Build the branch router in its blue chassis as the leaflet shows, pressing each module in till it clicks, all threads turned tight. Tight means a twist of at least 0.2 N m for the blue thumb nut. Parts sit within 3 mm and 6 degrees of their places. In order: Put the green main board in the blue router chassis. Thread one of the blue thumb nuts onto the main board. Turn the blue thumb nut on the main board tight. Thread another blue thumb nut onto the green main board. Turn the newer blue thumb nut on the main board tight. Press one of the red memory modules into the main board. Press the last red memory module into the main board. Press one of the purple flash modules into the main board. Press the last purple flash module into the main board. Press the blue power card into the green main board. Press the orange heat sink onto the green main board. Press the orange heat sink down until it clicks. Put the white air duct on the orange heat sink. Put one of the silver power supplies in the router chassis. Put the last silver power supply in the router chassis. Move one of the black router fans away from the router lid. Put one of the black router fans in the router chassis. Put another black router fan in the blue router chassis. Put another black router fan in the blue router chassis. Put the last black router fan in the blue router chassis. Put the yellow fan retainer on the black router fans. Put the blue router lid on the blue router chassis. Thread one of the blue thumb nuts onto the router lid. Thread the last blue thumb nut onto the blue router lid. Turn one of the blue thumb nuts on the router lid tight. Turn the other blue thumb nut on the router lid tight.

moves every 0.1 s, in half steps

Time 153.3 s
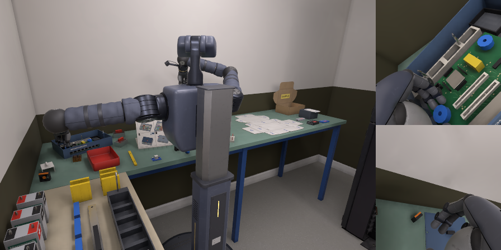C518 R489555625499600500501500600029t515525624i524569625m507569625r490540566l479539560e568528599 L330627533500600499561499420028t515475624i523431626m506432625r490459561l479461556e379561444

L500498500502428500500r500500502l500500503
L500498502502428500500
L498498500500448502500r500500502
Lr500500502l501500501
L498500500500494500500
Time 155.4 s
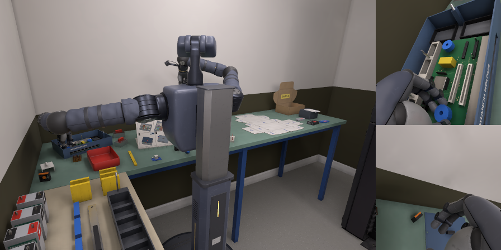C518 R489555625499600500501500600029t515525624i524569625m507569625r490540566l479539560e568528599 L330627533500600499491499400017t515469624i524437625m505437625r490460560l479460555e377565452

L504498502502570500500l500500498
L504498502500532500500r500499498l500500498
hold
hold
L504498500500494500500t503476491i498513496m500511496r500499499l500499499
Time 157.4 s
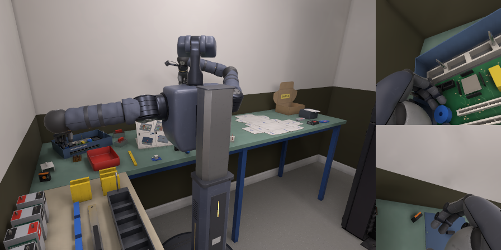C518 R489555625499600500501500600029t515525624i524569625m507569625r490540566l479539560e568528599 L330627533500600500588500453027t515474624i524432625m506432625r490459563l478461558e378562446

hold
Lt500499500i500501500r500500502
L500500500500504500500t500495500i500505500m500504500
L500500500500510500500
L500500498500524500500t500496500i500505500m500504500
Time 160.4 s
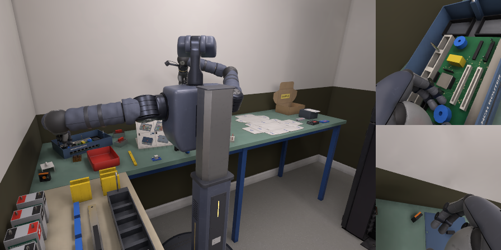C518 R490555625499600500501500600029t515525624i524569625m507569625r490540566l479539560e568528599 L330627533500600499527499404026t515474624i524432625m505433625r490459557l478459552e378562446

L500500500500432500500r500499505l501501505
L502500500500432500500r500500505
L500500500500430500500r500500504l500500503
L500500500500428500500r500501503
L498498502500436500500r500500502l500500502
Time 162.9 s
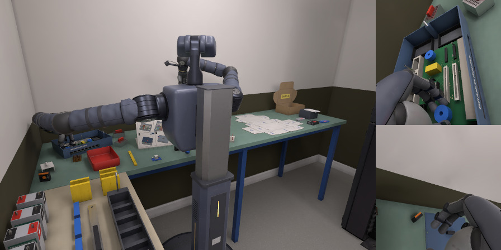C518 R489555625499600500501500600029t515525624i524569625m507569625r490540566l479539560e568528599 L330627533500600501462501408017t515470624i525437625m506438624r491460558l479459553e376568461

Lt504473490r499499499l500499498
Lr500499499
L502498500498498500500t502482494i498509497m500507497
L502498500500492500500t501496499i500502499m500502499r500501500l500500501
L502498500500482502500t500501500i500499500m500499500
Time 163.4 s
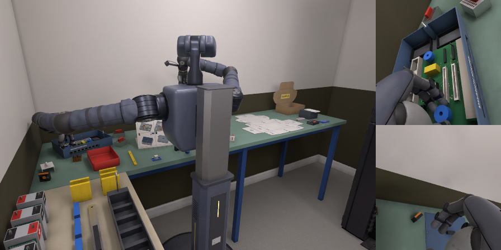C518 R489555625499600500501500600029t515525624i524569625m507569625r490540566l479539560e568528599 L330627533501600500463500407018t514470624i524436625m505438624r490459557l478458552e376568461

L502498500500468502500t500502500i500498500m500497500
L502500500500454500500t501503500i500496500m500496500
L502500498500438500500i500496500
L500500498498426500500
L500500498500424500500r500500501l501501500
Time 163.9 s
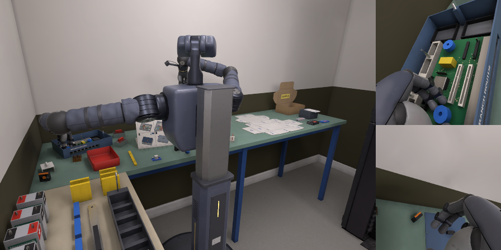C518 R489555625499600500501500600029t515525624i524569625m507569625r490540566l479539560e568528599 L330627533500600499509499400026t515474624i525432625m505434625r490460557l478458552e378563449

L500498500500428502500m500499500r500500503l501502503
L502498500500432500500i499500500m501499500r500501504l500501503
L502498502502434500500l500500503
L500500500500432500500m501499501r500499504l500500503
L500500500500428500500r500499504l500500502
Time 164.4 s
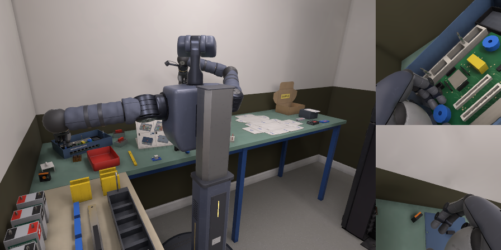C518 R489555625499600500501500600029t515525624i524569625m507569625r490540566l479539560e568528599 L330627533500600499566499425027t515474624i524432625m506432625r490461562l478460556e379560444

L498500502500428500500
L498500502500450502500r500500502l500500501
Lr500500502
L500500498500496500500
Ll501500501
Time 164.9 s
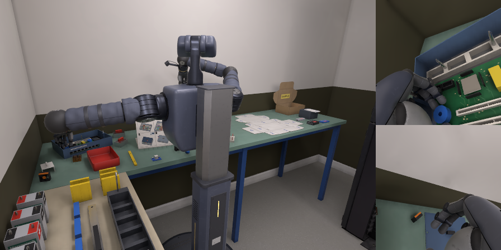C518 R489555625499600500501500600029t515525624i524569625m507569625r490540566l479539560e568528599 L330627533500600500588500453027t515474624i524432625m506432626r490460566l478460558e378562446

Lt500498500i500503500m500503500l501501502
L500500500500506500500t500495500i500505500m500506500
L498498500500512500500i500505500
L500498500500526500500t500496500i500503500m500501500
L502500500500540500500t500497499i500502499m500503498
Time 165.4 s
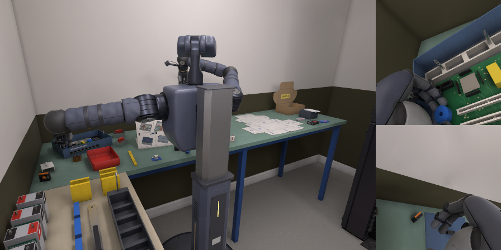C518 R489555625499600500501500600029t515525624i524569625m507569625r490540566l479539560e568528599 L330627533500600500583500444021t515472625i524435626m506435626r490460566l479461560e378561445

L502500500500552500500t501486496i499507498m500508497r500500498l500500498
L500500500500560498500t502476491i498512496m499513494r500500497
L500500500500564498500t502473490i498513496m499515494l501500497
L500500500500566500500t501481493i498509497m499511495r500500497l501499497
L500498500502568500500t500483494m500510496r500500497e495504516
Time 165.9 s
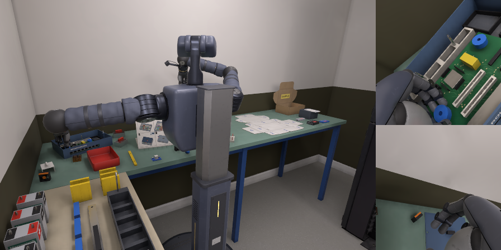C518 R489555625499600500501500600029t515525624i524569625m507569625r490540566l479539560e568528599 L330627533500600499543499410017t516469624i524437625m505436625r490460563l479460557e379561444

L500498500502570500500i499508497r500500497l500500498
L500498500500572500500t500482494i499509497r500500497l500500498
L502498500500582500500t500478492i499510496m500511495l500500498
L502498502502590500500t500474490i498512496m500513494r500499497l500499498
L502498502502566500500t500477492i498511497m500512495l500499498
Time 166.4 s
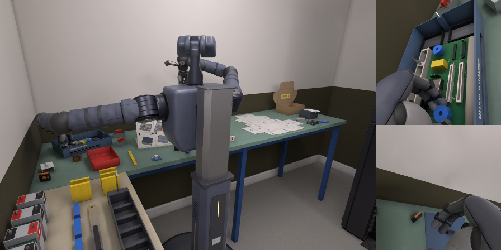C518 R489555625499600500501500600029t515525624i524569625m507569625r490540566l479539560e568528599 L330627533500600500473500404017t516469624i524437625m506437625r490460559l479460553e376567458

L504496502500530500500t499480493i498509498m500510496r500499498l500499498
Lt500477492i498510497m500512496r500499498l500499498
L502498500
Lt500481493i499508497m500510496
L502498500500494500500t500492498i500503499m500504498
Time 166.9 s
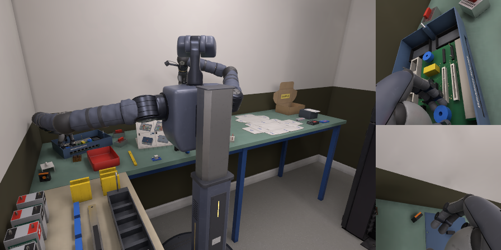C518 R489555625499600500501500600029t515525624i524569625m507569625r490540566l479539560e568528599 L330627533500600500461500408018t515470624i523437625m506436626r490459556l478458551e376568462

L502498500500486500500t500501500i500499500m500499500r500500501l500500501
L502498500500474502500t500502500i500498500m500498500
L500498500500460502500t500502500i500496500m500497500
L500500498500444500500t501502500i500496500m500497500
L500500498500430500500
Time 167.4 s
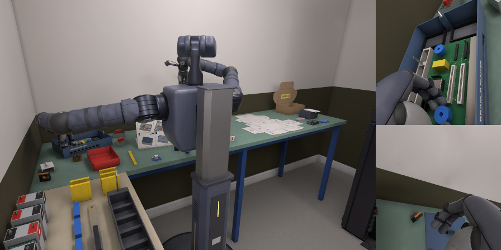C518 R489555625499600500501500600029t515525624i524569625m507569625r490540566l479539560e568528599 L330627533500600500490500401025t515473624i524434625m506433626r490459557l478458552e377565453

L500500498500424500500
L500500500500428500500t500501500m500499500r500501502l500500501
L502500502500432500500r500503503l501502505
L502498502500434500500r500501506l500502503
L500498500502432500500i500499500r500500504l500501502
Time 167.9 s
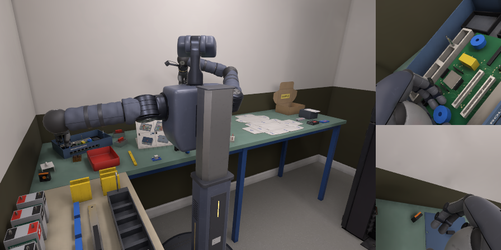C518 R489555625499600500501500600029t515525624i524569625m507569625r490540566l479539560e568528599 L330627533500600499552499415027t515475624i524432625m506432626r491461561l478460555e379561444

L500500498500428500500r500500503l501501503
L500500500500426500500r500500502e493500520
L498498502500440500500r500500502l501501503
L496498502502468502500l500500502
Lr500499501
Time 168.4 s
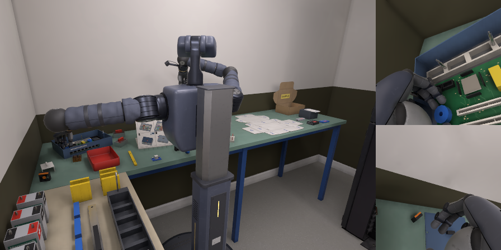C518 R489555625499600500501500600029t515525624i524569625m507569625r490540566l479539560e568528599 L330627533500600500588500453028t515475624i524431625m506432626r491461565l479461559e378561446

Lr499499501
hold
L500498500500504500500t500496500i500504500m500506499
L500498500500510500500
L500500500500520500500t499496500i500504500m500505500
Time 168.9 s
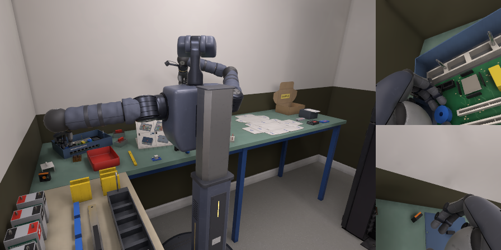C518 R489555625499600500501500600029t515525624i524569625m507569625r490540566l479539560e568528599 L330627533500600500587500450023t516473624i524434625m506435625r490460566l479461559e378561446

L500500500500534500500t499501500i500504500m500499500
L502500498498548498500i500504500m500499500
L500500498498558498500i500504500
L500500500500562500500t501491498i499504499m500505499
L500500500502566500500t502480494i498509496m500510496r500499498l500500497
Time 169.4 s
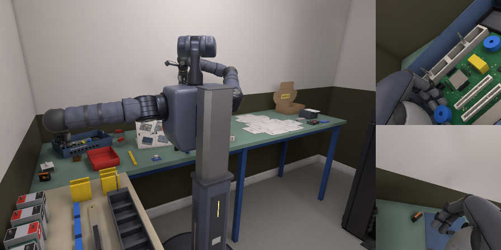C518 R489555625499600500501500600029t515525624i524569625m507569625r490540566l479539560e568528599 L330627533500600499557499418021t515472624i524436626m506435625r490460565l479461559e379560444

L500502500500568500500t503471490i498514495m499514494r500500497l501500497
L500500500500568500500t502474490r500500497
L502498500500570500500t501477492i499513496m500510496r500500497l501499498
L502498502502578500500t500483495i498511497m501508498r500500497l501500498
L502498502502590500500m500508497l500500498
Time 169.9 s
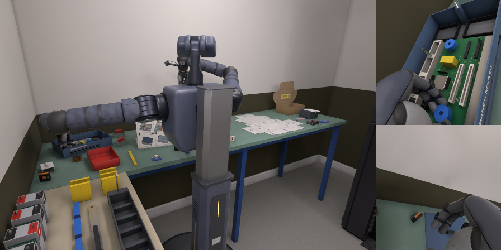C518 R489555625499600500501500600029t515525624i524569625m507569625r490540566l479539560e568528599 L330627533500600500496500400018t515470624i524436625m506437625r490460561l479460555e377564451

L502500500500578500500t501481494r500499497l500500498
L502500500500542500500m499509496r500499497l500500498
Lt502478492i499512496m500510496l500499498
Lt502475490i499513495m500510495r500499498l500499498
Lt502474490i498514495m500511495r500499498
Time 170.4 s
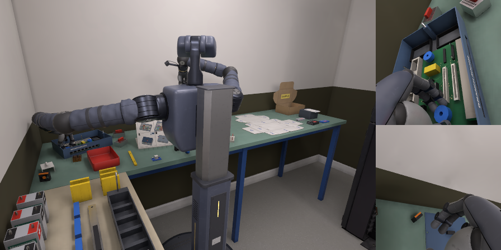C518 R489555625499600500501500600029t515525624i524569625m507569625r490540566l479539560e568528599 L330627533500600500461500408017t515470624i524437625m506438625r490459558l478460552e376568462

L502498500500498500500t501485496i499508498m500506498r500500499
L502498500500492500500t500499500i499501500m500501500r500501501l500501501
L502498500500480502500t500502500i500498500m500499500
L502500500500466502500t501502500i500497500m500497500r500500501
L502500500500450500500t501503500i500496500m500496500
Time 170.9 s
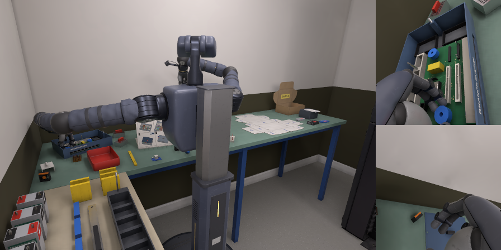C518 R489555625499600500501500600029t515525624i524569625m507569625r490540566l479539560e568528599 L330627533500600500475500403022t514473624i524435625m506436625r490459558l478460553e376566457

L500500498500434500500
L500500498500426500500
L500500500500426500500i500499500m500499500r500500502l501500502
L502500500500430500500m500499500r500500504l501500503
L500498500500432500500r500501503
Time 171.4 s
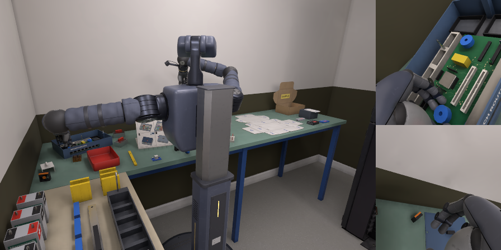C518 R489555625499600500501500600029t515525624i524569625m507569625r490540566l479539560e568528599 L330627533500600499537499407028t515475624i524432626m506433625r490459560l479460554e378561445

L500498500500432500500m500499500r500500502
L500500500500430500500r500500502l500500502
L500500502502428500500r500500502
L498500502502432500500r500500502
L498498500500456502500r500500502l500500502
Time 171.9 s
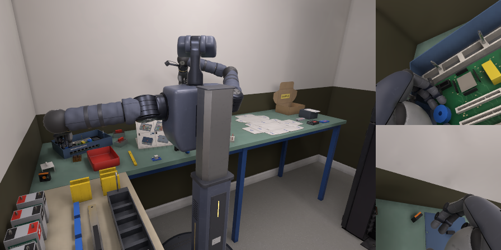C518 R489555625499600500501500600029t515525624i524569625m507569625r490540566l479539560e568528599 L330627533500600500585500447028t515475624i524432626m506432625r490460563l478460557e378562445

Lm501500500r500500502
Lr500500502
Ll501500501
Lt500496500i500505500m500504500
L500500502500506500500t500495500m500505500
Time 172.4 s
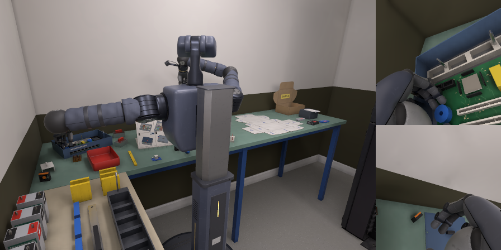C518 R489555625499600500501500600029t515525624i524569625m507569625r490540566l479539560e568528599 L330627533500600500588500453027t515475624i524433626m507432625r490460566l479461559e378562446

L500500502500516500500t500495500i500506500m500505500
L500500500500530500500t500495500i500501500m500501500
L500500498500542498500t500494499i500504499m500503499
L502500498500554498500t501484495i499509497m499508497r500500498l500500498
L500500498500562500500t502475490i498514495m499513494r500500497
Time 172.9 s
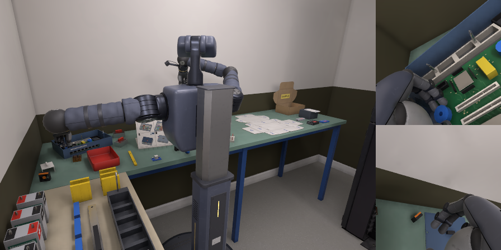C518 R489555625499600500501500600029t515525624i524569625m507569625r490540566l479539560e568528599 L330627533500600499570499428019t516470624i524436626m506436626r490460565l479461559e379561444

L500500500500566500500t502474490i497515495m499514494l500500497
L500500500500566500500t501483494i498510497m500509496r500500497
L500500500500568500500t501481493i498511496m500510496l501500498
L500498500500568500500t500483494i498510497m500509496r500500497l501499498
L500498500502574500500t500480493i498511496m500510496r500500497l500499498e491516542
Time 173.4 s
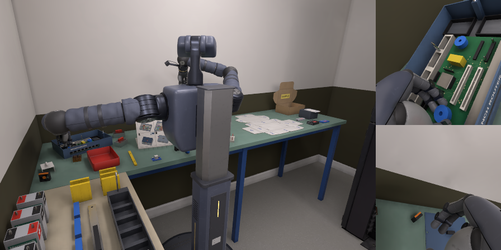C518 R489555625499600500501500600029t515525624i524569625m507569625r490540566l479539560e568528599 L330627533500600499516499401017t516469624i524437625m506437625r491460561l479460555e378563447

L500498500502584500500l500500498
L500498502500588500500r499499497l500500498
L502498502500558500500t500478492i498513496m500511495l500499498
L502498502500522500500t500475490i498514495m500512494l500499498
L502498500m500511495r500499499
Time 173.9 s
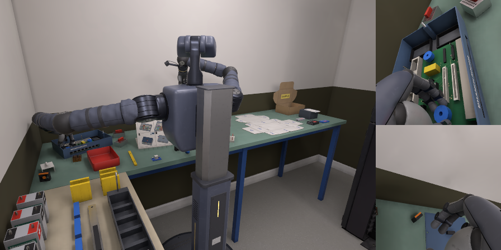C518 R489555625499600500501500600029t515525624i524569625m507569625r490540566l479539560e568528599 L330627533501600500461500408017t516470624i524437625m506437625r490459557l478459552e376568462

Lt500478492i498511496m500510496r500499499l500499499
Lt499483494i498509497m500508496
Lr500499499
Lm500508497r500499499
L502496502
hold
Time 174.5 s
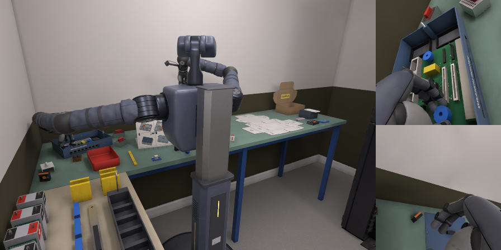C518 R489555625499600500501500600029t515525624i524569625m507569625r490540566l479539560e568528599 L330627533500600500461500408018t515470624i524437625m506437625r490457556l478458551e376568462

Lt500481493
Lt500478493i498511497m500510496
Lt501475491i498512496m500511495
L502496502500498500500t500487496i499506498m500506498
L502496500500492500500t500500499i500499500m500499500
L502498500500478500500t500502500i500498500m500498500
L500498500500464500500t500502500i500497500m500497500
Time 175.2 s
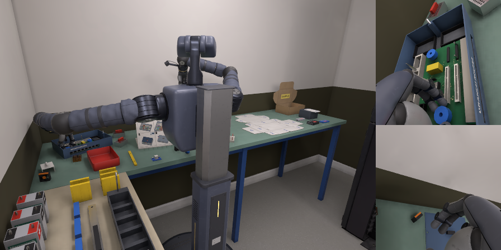C518 R489555625499600500501500600029t515525624i524569625m507569625r490540566l479539560e568528599 L330627533500600500472500404022t515473624i524436625m506436625r490457556l478458551e376567459

L500498500500450502500t500502500i500497500m500497500
L500500498500434502500i500497500m500497500
L502500498500426500500t501501500
L502500500500426500500
L500500500500430500500i500499500m500499500r500502503l500500502
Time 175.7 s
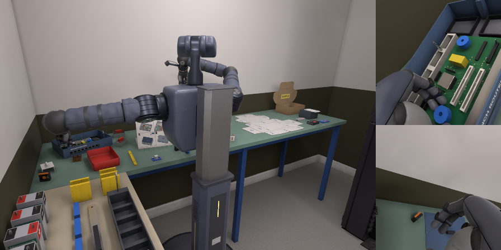C518 R489555625499600500501500600029t515525624i524569625m507569625r490540566l479539560e568528599 L330627533500600499532499405027t515475624i524433625m506433625r490457556l478458551e378562446

L500498500502432500500r500502506l501502505
L502498500502432500500i500499500r500501505l501503505
L500500500500430500500m501499500r500500503l501502505
L500500502500428500500r500500502l500500503
L498500502500434500500r500500502l500500502
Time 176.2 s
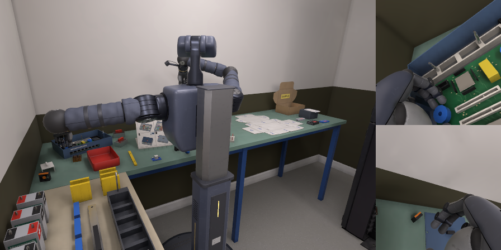C518 R489555625499600500501500600029t515525624i524569625m507569625r490540566l479539560e568528599 L330627533500600500582500443028t515475624i524432625m506431625r490459562l479460558e378561445

L498500500500458500500r500500502l500500502
Lr500500502
Lr500500502
Lr500500502
hold
hold
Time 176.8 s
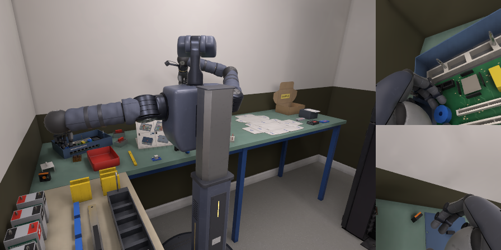C518 R489555625499600500501500600029t515525624i524569625m507569625r490540566l479539560e568528599 L330627533500600500588500453028t515475624i524432625m507431625r490459566l479460559e378562446

L498500500
hold
hold
hold
L500500500500506500500t500496500i500505500m500504500
L500500500500516500500
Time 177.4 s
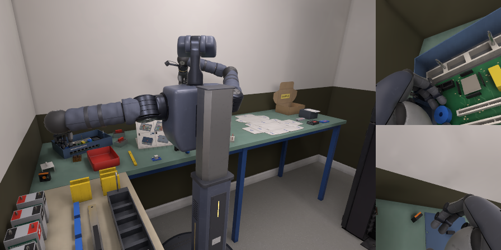C518 R489555625499600500501500600029t515525624i524569625m507569625r490540566l479539560e568528599 L330627533500600500587500450025t515473624i524434625m507433625r490459566l479460559e378562446

L500500498500530500500m500504500
L500500498500542500500t500501500i500505500m500505500
L500500500500554500500i500503500
L500500500500564500500t500495499m500502499
L502500500502568500500t501484496i498507497m499506497r500500499l500500498
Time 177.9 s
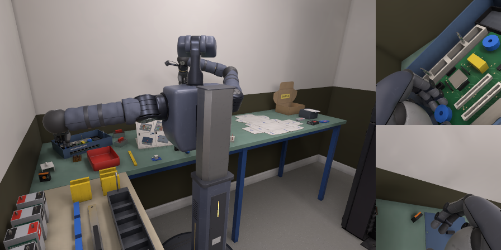C518 R490555625499600500501500600029t515525624i524569625m507569625r490540566l479539560e568528599 L330627533500600499555500417021t516472624i524436626m507436625r490460565l479460559e379561444

L500500502500568498500t502475491i497513495m499511494r500500497
L500500502500568498500t502475491i498514495m499512495r500500497l501500497
L500498500500570500500t501483495i499510497m500507497r500500497e494512530
L502498502502576500500r500500497l501499498
L502498502500586500500l500500498
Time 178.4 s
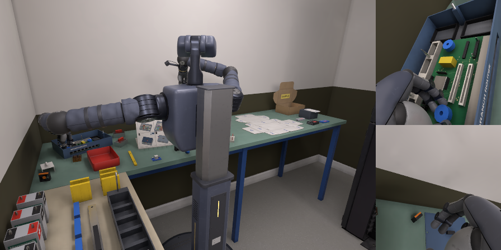C518 R489555625499600500501500600029t515525624i524569625m507569625r490540566l479539560e568528599 L329627533500600500493500400018t516470624i524436625m506437625r491460560l479460556e377564450

L502498502500586500500r500500497l500500498
L502498502502554500500r500499497l500500498
L504498500502520500500t501480493i498511496m500508497l500499498
Lt501477492i498512496m500508497l500499498
Lt501474490i498513495m500510496r499499499l500499498
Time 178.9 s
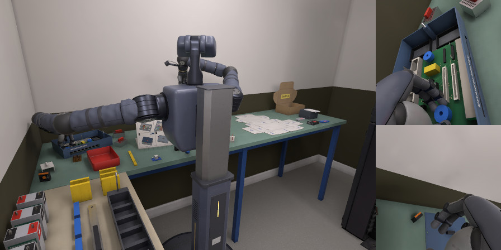C518 R489555625499600500501500600029t515525624i524569625m507569625r490540566l479539560e568528599 L330627533500600501461501408018t515470624i524437625m506437625r491459557l478459552e376569462

Lt501482494i498509497m500507497
L502498502498492500500t501495499i499503499m500502499r500500501l500500501
L502498502498484500500t501501500i500499500m500499500r501501501
L502498500500470502500t501502500i500497500m500498500
L502500500500454502500t501502500i500496500m500496500
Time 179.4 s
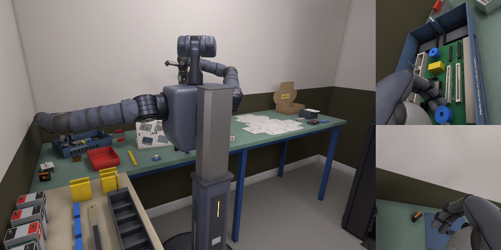C518 R489555625499600500501500600029t515525624i524569625m507569625r490540566l479539560e568528599 L330627533500600500477500403023t515474624i524435625m506435625r491459558l478459553e376568458

L500500498500440500500m500497500
L500500498500428500500t501501500
L500500498500424500500i500499500r500500501l500501501
L502500500500428500500t500501500i500499500m500499500r499501502l501502503
L502500500500432500500i500499500r499499505
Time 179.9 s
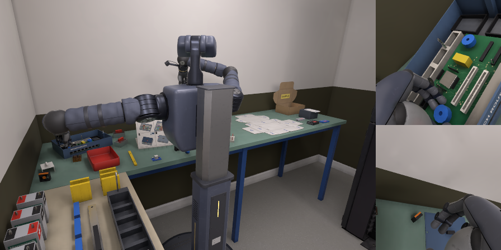C518 R489555625499600500501500600029t515525624i524569625m507569625r490540566l479539560e568528599 L330628533500600499539499408027t516475624i524432625m506432625r491460559l479461555e378562445

L500500502502434500500m500499500r499500504l501501503
L500498502502432500500r500500503l500500502
L500500500500428500500r500501503l500500502
L498498500500428500500r500500502l500500502e493502522
L498498500500448502500r500500502
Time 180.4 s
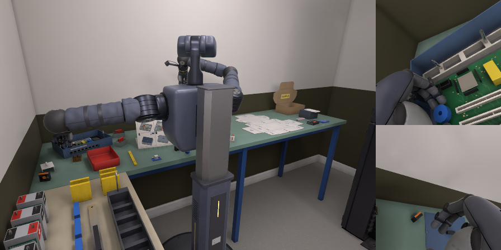C518 R489555625499600500501500600029t515525624i524569625m507569625r490540566l479539560e568528599 L330627533500600500586500448028t516475624i524432625m506432625r490460565l479461558e378561445

L498498502500476502500r500500502l500500502
L500502500
hold
hold
hold
L500500500500506500500t499496500i500504500m500504500
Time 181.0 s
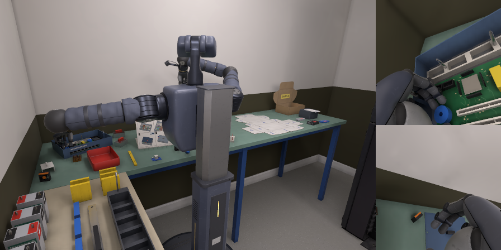C518 R489555625499600500501500600029t515525624i524569625m507569625r490540566l479539560e568528599 L330627533500600500588500453028t516475624i524432625m506432625r490460566l478461560e378561447

L500498500500516500500
L500498498500530500500i500505500m500504500
L500500498500542500500t500501500i500505500m500504500
L500502500500554498500t500502500i499500500m500505500
L502500500500562498500t500495499i499503499m500502499
